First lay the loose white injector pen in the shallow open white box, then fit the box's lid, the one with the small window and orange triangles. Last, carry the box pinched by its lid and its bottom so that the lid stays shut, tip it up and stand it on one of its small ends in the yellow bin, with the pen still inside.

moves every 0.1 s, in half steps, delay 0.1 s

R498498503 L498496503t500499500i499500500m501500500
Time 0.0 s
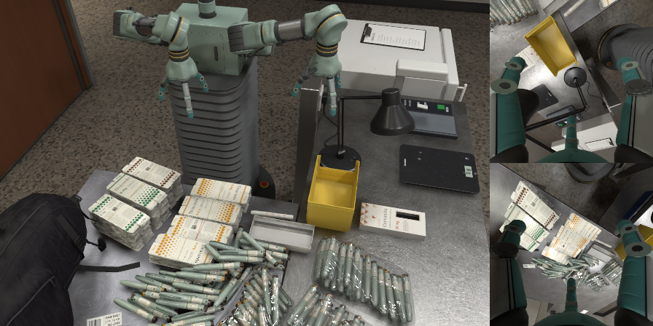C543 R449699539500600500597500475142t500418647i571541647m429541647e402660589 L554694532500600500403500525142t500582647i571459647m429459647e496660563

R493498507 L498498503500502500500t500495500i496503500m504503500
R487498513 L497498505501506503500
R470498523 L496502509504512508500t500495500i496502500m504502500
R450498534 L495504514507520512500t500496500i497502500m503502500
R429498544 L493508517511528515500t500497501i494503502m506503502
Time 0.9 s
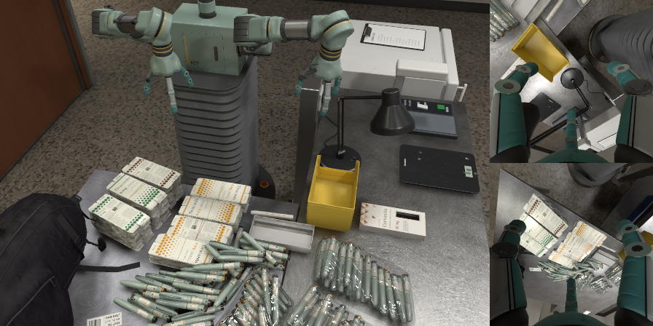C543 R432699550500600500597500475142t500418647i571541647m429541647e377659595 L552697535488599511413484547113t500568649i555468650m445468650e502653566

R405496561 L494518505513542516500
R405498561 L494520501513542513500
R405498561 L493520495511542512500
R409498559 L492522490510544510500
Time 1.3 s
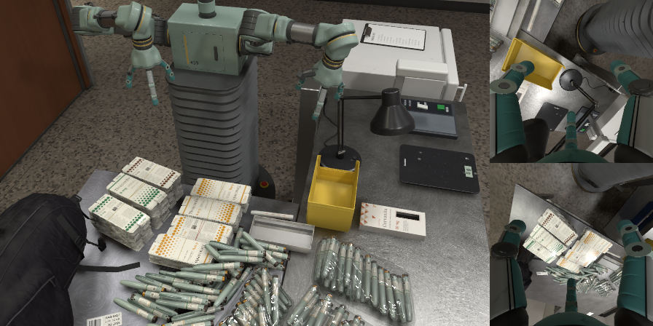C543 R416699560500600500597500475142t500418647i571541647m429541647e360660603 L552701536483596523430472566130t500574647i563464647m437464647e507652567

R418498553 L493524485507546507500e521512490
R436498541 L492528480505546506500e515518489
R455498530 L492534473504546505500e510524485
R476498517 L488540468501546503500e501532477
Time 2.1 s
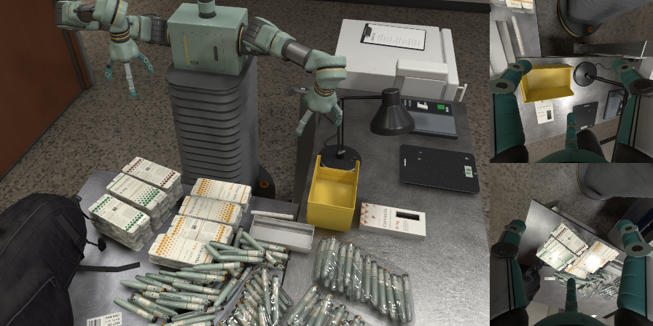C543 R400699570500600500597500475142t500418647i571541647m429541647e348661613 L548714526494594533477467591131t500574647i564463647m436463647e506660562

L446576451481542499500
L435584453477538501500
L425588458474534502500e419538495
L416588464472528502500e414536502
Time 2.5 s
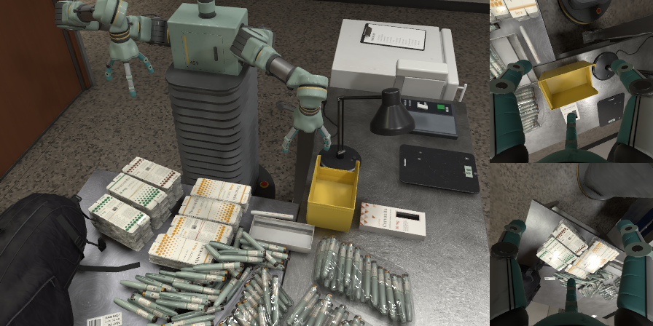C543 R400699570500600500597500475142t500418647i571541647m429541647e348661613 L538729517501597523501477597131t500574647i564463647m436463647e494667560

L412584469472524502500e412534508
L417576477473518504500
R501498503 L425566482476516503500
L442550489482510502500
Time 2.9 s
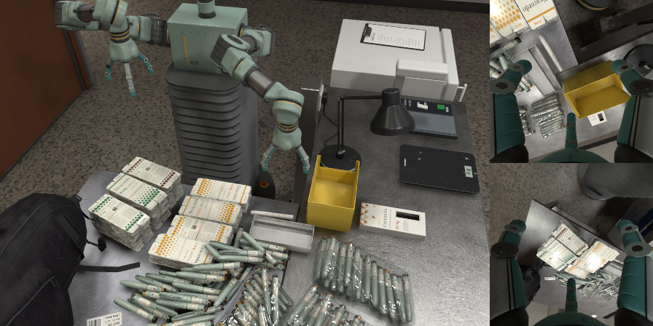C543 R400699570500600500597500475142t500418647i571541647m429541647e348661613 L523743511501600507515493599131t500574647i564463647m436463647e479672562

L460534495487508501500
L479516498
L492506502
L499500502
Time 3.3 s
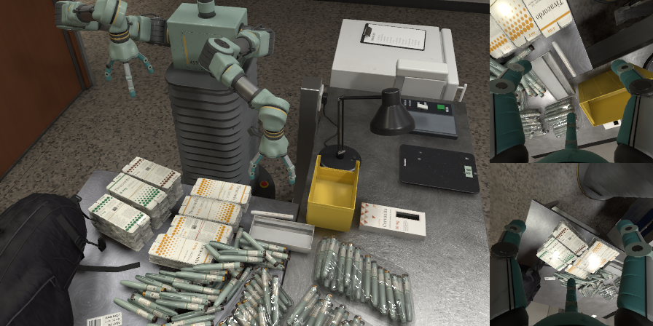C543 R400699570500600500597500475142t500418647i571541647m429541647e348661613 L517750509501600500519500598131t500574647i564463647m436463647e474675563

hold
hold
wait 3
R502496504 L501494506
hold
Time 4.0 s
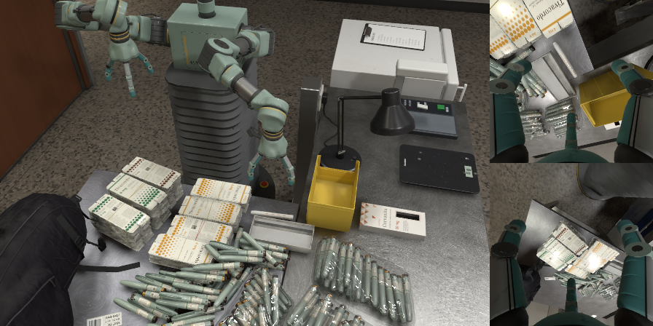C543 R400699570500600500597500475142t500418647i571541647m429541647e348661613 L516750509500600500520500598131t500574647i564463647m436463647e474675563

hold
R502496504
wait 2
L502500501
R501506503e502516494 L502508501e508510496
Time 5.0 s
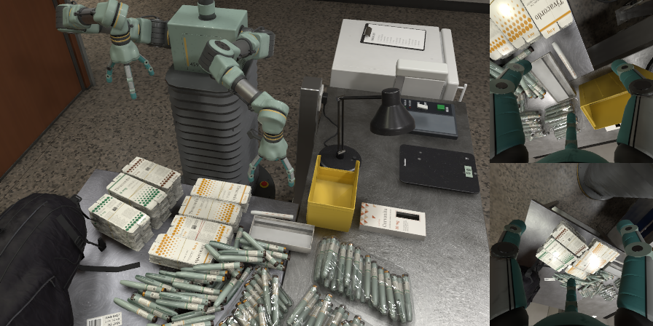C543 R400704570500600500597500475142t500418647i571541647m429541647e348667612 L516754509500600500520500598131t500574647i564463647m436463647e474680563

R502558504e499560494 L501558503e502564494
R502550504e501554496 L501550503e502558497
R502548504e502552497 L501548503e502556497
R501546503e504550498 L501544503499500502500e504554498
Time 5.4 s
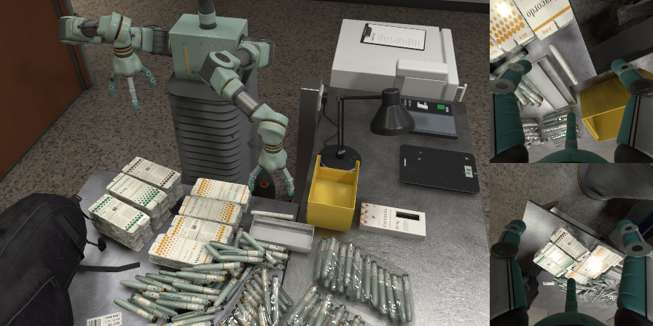C543 R400714570500600500597500475142t500418647i571541647m429541647e348677612 L516765509500600500520500598131t500574647i564463647m436463647e474689563

R502548501e502552497 L501548503e504556498
R502548501e502552497 L502548501e505556496
R502546501e502550497 L502546501e502556497
R501536503e504544501 L502536501e504548498
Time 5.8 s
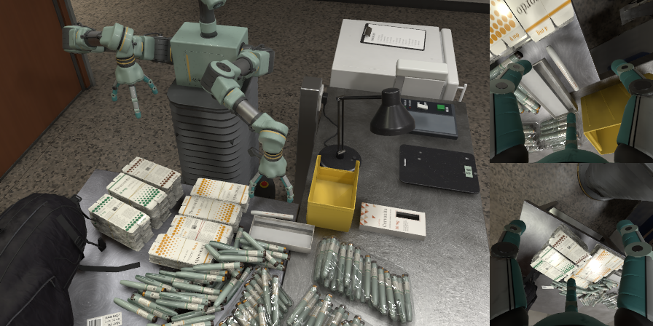C543 R400723570500600500597500475142t500418647i571541647m429541647e348686612 L516774509500600500519500598131t500574647i564463647m436463647e474698563

R501520503e504528501 L501520503e504532501
hold
hold
hold
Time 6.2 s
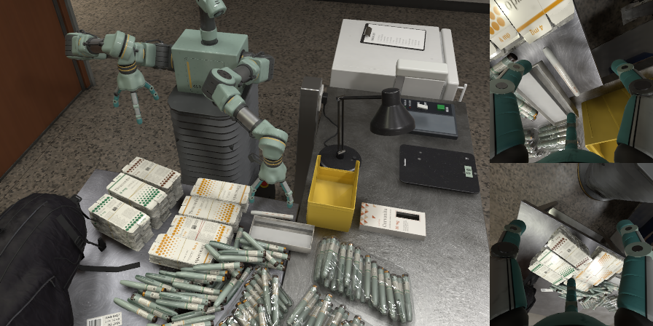C543 R400727570500600500597500475142t500418647i571541647m429541647e348689613 L516778509500600500520500598131t500574647i564463647m436463647e474702564

hold
hold
L500506500
L500516500
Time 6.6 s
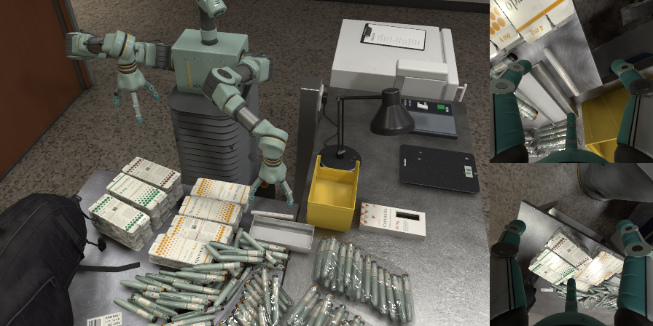C543 R400727570500600500597500475142t500418647i571541647m429541647e348689613 L516777509500600500520500598131t500574647i564463647m436463647e474702563

L501534498
L502550497500502500500
L503562495
L503564495
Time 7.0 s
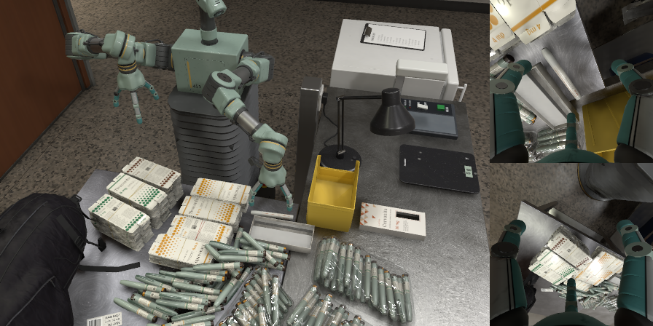C543 R400727570500600500597500475142t500418647i571541647m429541647e348689613 L516784509500600500520500598131t500574647i564463647m436463647e474707562

L501556498
L502546501t500495500i497502500m503502500
L501534503t500494500i496502500m504502500
L501522503
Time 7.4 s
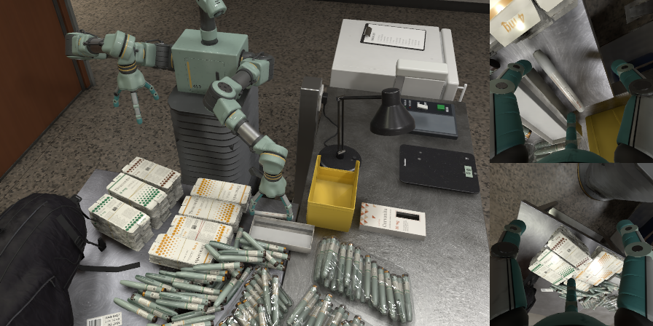C543 R400727570500600500597500475142t500418647i571541647m429541647e348689613 L517794508500600500520500598127t500572647i562464647m438464647e474713560

L502512504i497502500m503502500
L501504506t500499500i497502500m503502500
L501500506t500499500i497502500m503502500
Lt500498500i496502500m504502500e503498499
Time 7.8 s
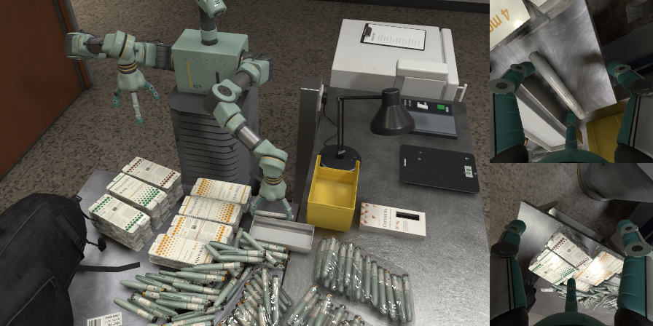C543 R400727570500600500597500475142t500418647i571541647m429541647e348689613 L517796508500600500520500598119t500568647i558466647m442466647e474714560

L501498503t500497500i496502500m504502500
Lt500497500i496502500m504502500
Lt500497500i496502500m504502500
Lt500497500i496503500m504503500
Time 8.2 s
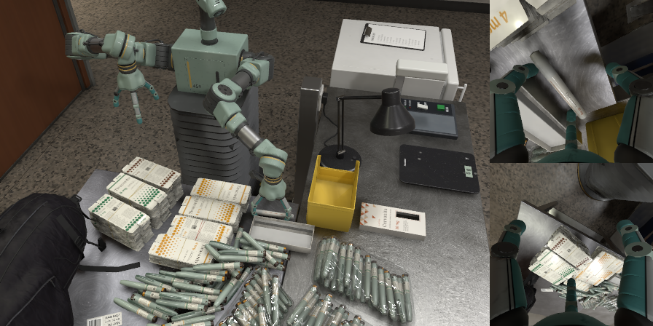C543 R400727570500600500597500475142t500418647i571541647m429541647e348689613 L517796508500600500520500598110t500565647i554468647m446468647e474714560

Lt500497500i496503500m504503500
Lt500497500i496503500m504503500
L500498500t500496500i496502500m504502500
Lt500496500i496502500m504502500
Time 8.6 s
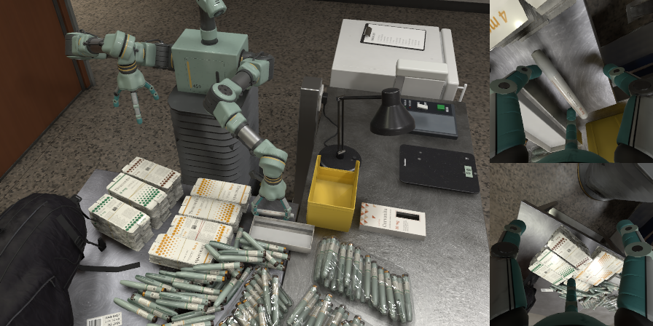C543 R400727570500600500597500475142t500418647i571541647m429541647e348689613 L517796508500600500520500598101t500561647i549471647m451471647e474714560

L500500500t500496500i496502500m504502500
Lt500496500i496503500m504502500
Lt500496500i496503500m504503500
L502498501t500496500i496503500m504503500
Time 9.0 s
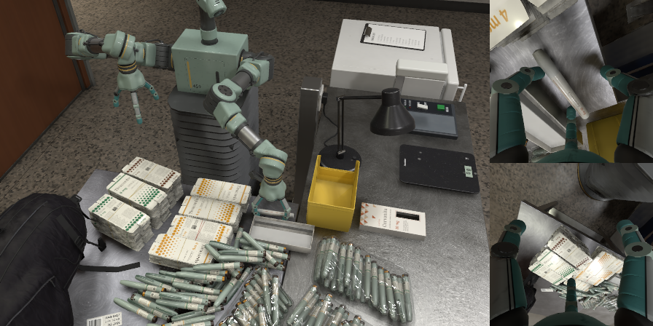C543 R400727570500600500597500475142t500418647i571541647m429541647e348689613 L517797508500600500520500598092t500557647i546474647m454473647e474714559

L500498500t500497500i496502500m504503500
Lt500497500i496502500m504502500
L500498500t500496500i496502500m504502500
Lt500496500i496502500m504502500
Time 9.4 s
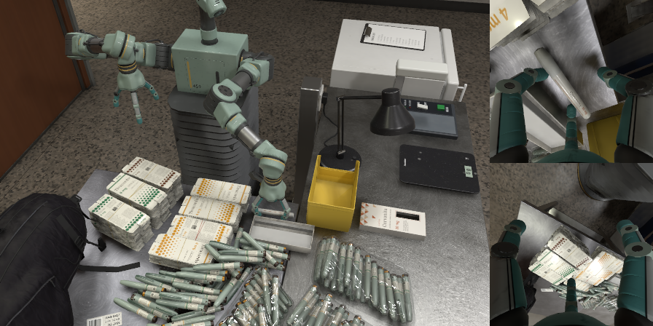C543 R400727570500600500597500475142t500418647i571541647m429541647e348689613 L517797508500600500520500598082t500552647i541477647m459477647e474714559

Lt500495500i496502500m504502500
L502498501t500495500i496502500m504502500
Lt500495500i496503500m504502500
L500500500t500495500i496503500m504503500
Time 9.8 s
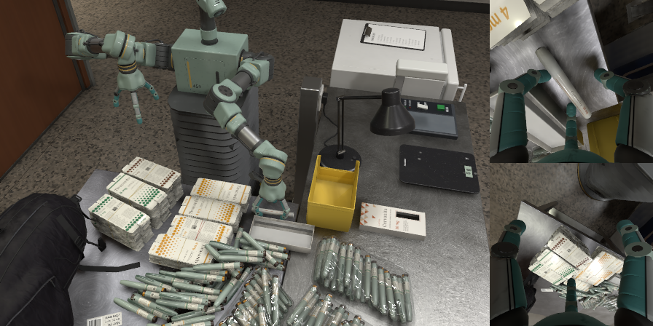C543 R400727570500600500597500475142t500418647i571541647m429541647e348689613 L517797508500600500520500598072t500546647i537479647m463479647e475714559

Lt500495500i495503500m505503500
Lt500495500i495502500
Lt500495500i495502500m505502500
Lt500494500i495503500m505502500
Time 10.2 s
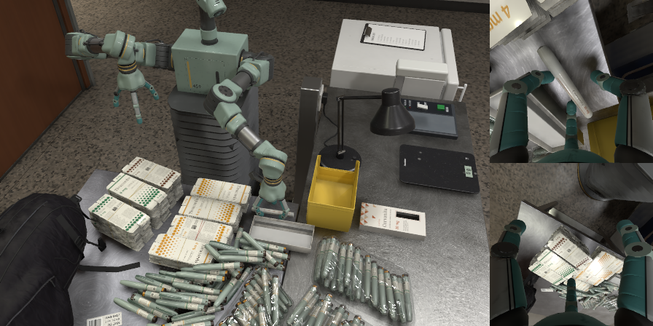C543 R400727570500600500597500475142t500418647i571541647m429541647e348689613 L516797507500600500520500598061t500540647i532482647m467481647e475714559

Lt500494500i495503500m505503500
Lt500494500i495503500m505503500
Lt500494500i495503500m505503500
Lt500494500i495503500m505503500
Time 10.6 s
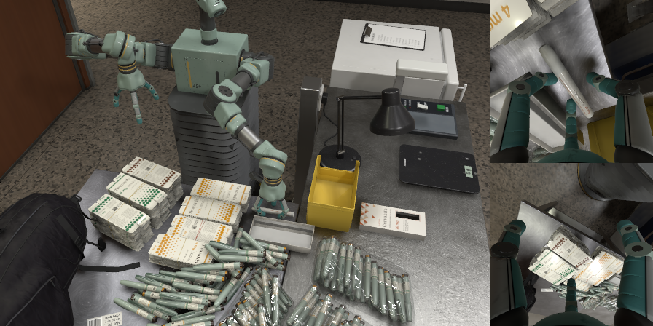C543 R400727570500600500597500475142t500418647i571541647m429541647e348689613 L516797507500600500520500598049t500533647i527484647m472484647e475714559

Lt500494500i495503500m505503500
Lt500494500i495503500m505503500
Lt500494500i495503500m505503500
Lt500494500i495503500m505503500
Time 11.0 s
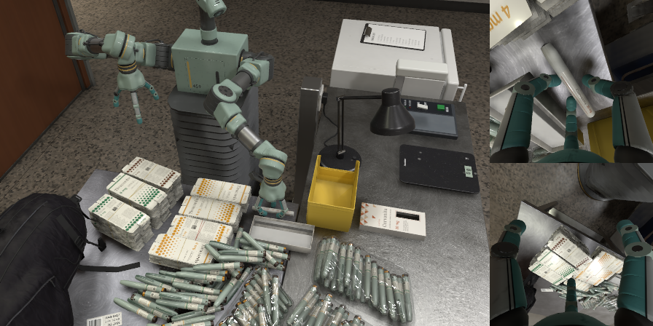C543 R400727570500600500597500475142t500418647i571541647m429541647e348689613 L516797507500600500520500598035t500526647i522488647m477487647e475714559

Lt500494500i495503500m505503500
Lt500494500i495503500m505503500
Lt500497500i495503500m505503500
Lt500500499i500500499m505503499
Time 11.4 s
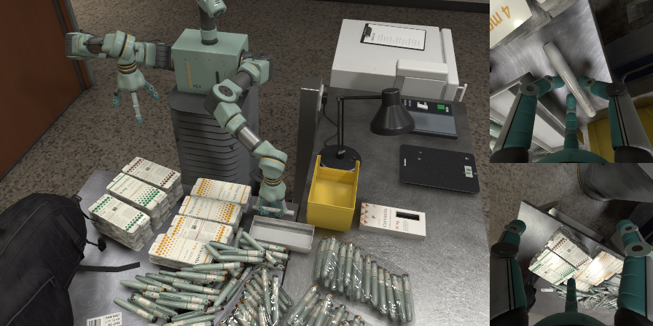C543 R400727570500600500597500475142t500418647i571541647m429541647e348689613 L516797508500600500520500598025t500521647i517490647m482489647e475714559

Lt500500499m506504499
Li501500499
Lm505503500
Lt500496498i497502499m503502498
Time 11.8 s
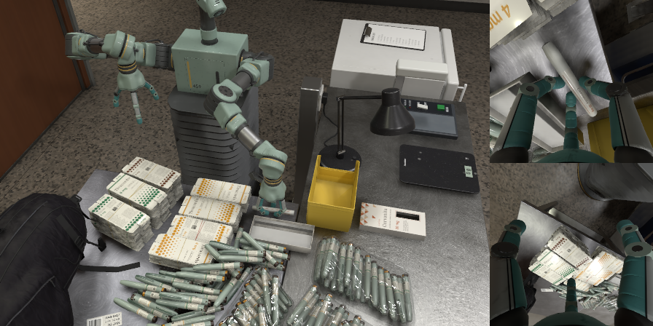C543 R400727570500600500597500475142t500418647i571541647m429541647e348689612 L517797507500600500520500598023t500522647i517490646m486491647e475714559

Lt500492497i493505497m506505496
Lt500489496i489507495m509507494
Li491506496
Li494505497
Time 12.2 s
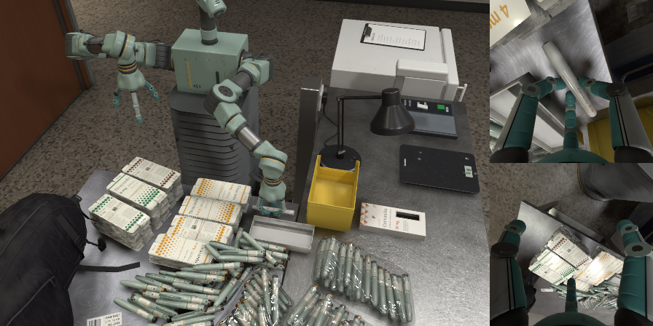C543 R400727570500600500597500475142t500418647i571541647m429541647e348689612 L517797508500600500520500598018t500521646i513491645m489491646e475714559

Li497505498m505508496
Lt500491496i498505498m504508496
hold
Li499506498m503509497
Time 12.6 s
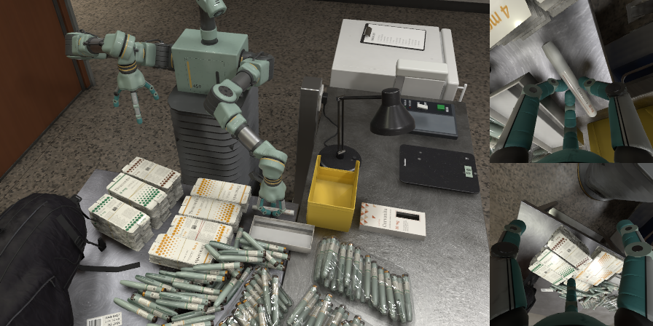C543 R400727570500600500597500475142t500418647i571541647m429541647e348689613 L516797507500600500520500598015t500521647i511492644m490492645e475714559

L502498501
L502492501
L502484501
L502466497
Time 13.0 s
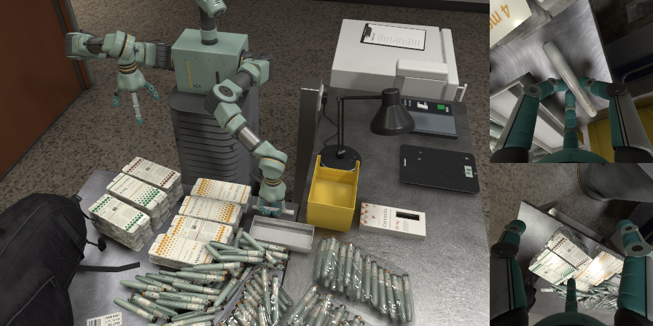C543 R400727570500600500597500475142t500418647i571541647m429541647e348689613 L516797507500600500520500598015t500521647i511492644m490492645e475714559

L503450492t500490496i500506499m502509497
L504438481501502503500
L506434470501502506500
L509442451502504508500
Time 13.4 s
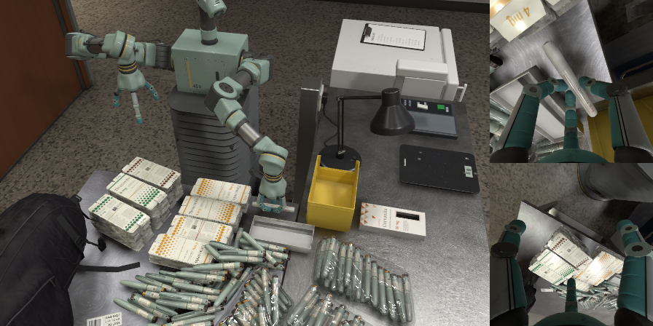C543 R400727570500600500597500475142t500418647i571541647m429541647e348689613 L517790506500600500521500598016t500521647i511492644m490493645e476711560

L511454437504504512500
L514474430504504515500
L515488433503504517500
L512506447501504516500
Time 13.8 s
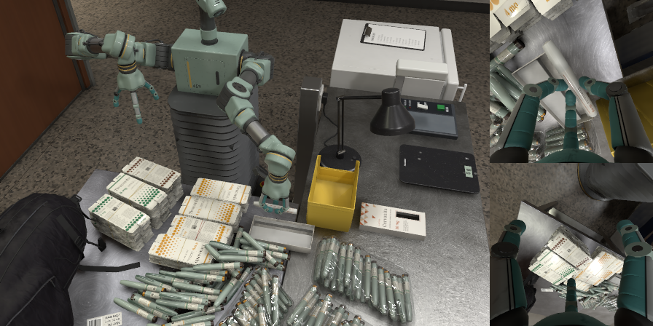C543 R400727570500600500597500475142t500418647i571541647m429541647e348689613 L518782494492600503523499597016t500521647i511493645m490493645e493712554

L509518462501504513500t500489496i501506499m501508498
L504528481500502510500
L502532494
L500524500499500504500
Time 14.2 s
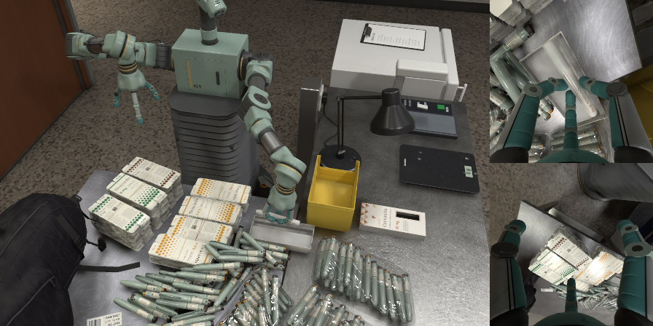C543 R400727570500600500597500475142t500418647i571541647m429541647e348689613 L520785487485599505525499597016t500522647i512493645m490493645e505720551

L499516504
L501506503
L499502504
hold
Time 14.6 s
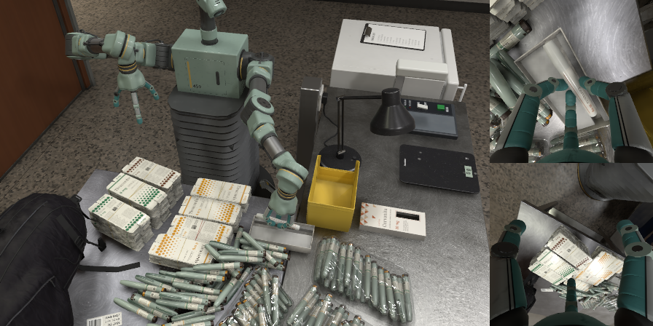C543 R400727570500600500597500475142t500418647i571541647m429541647e348689613 L520789487484599505525500597016t500522647i512493645m490493645e505721551

hold
Lt500488494
hold
L498496506
hold
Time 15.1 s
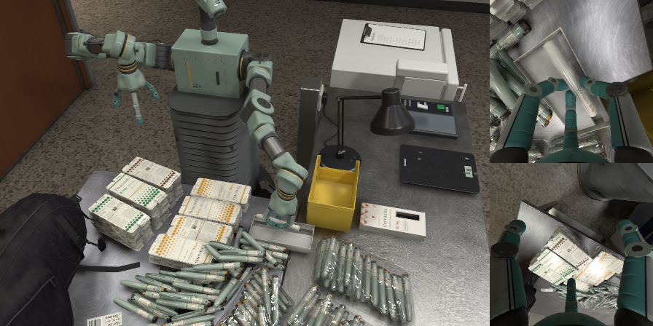C543 R400727570500600500597500475142t500418647i571541647m429541647e348689613 L520789487484599505525500597016t500522647i512493645m490493645e505721551

L498496506
hold
hold
L499500504
L499502504
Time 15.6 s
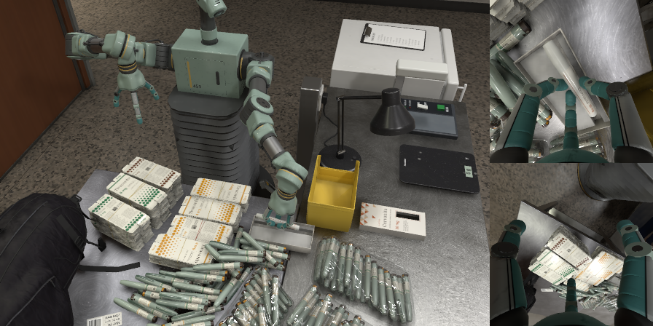C543 R400727570500600500597500475142t500418647i571541647m429541647e348689613 L519789487484599504525500597016t500522646i512493645m490493645e505721551

L499506504
L499510504t500491496i500503499m502505498
L498510503498498499500t500497499i500501500m500502500
L498510503t500501500i501500500m499500500
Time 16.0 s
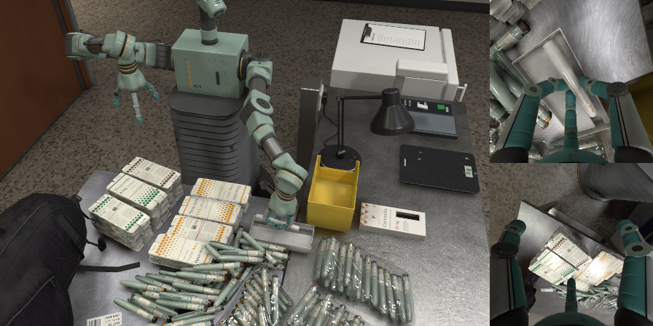C543 R400727570500600500597500475142t500418647i571541647m429541647e348689613 L519790487484599505525500597016t500522646i512493645m490492645e504722551

L494504501498500496500t500502500i502499500m498499500
L493502500497500493500t500501500i501501500m499501500
L488496497497500491500t500501500i502500500m498500500
L486494495497500491500t500503500i504499500m496499500
